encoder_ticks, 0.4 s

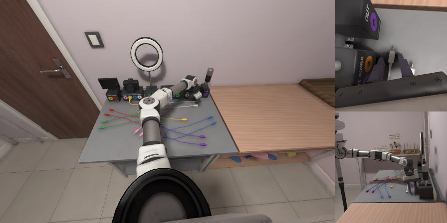R joints -12 82 92 61 85 61 26, 885 -307 817, 14 -42 -90, -95 -30 -1, 34. Torso joints 621. Base. Camera 248 -7 1412, 67 -6 -74, -9 -100 0
1915,2984,3090,2744,3019,2739,2342,34,621,0,0,2048

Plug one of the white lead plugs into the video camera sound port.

1919,2983,3088,2736,3014,2744,2347,0,621,0,0,2048
